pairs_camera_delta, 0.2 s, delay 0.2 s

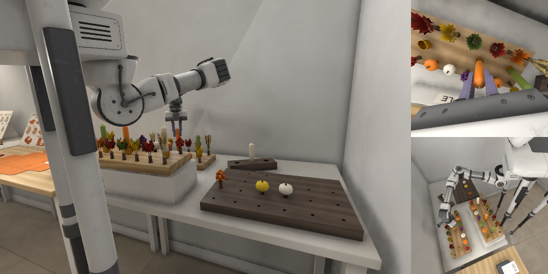R -148 -16 1083, 4 97 23, 99 -7 11, 21. Base. Camera 382, -5 -97 -23

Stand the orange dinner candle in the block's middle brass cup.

position x=+0 y=+11 z=+2 grip=-5
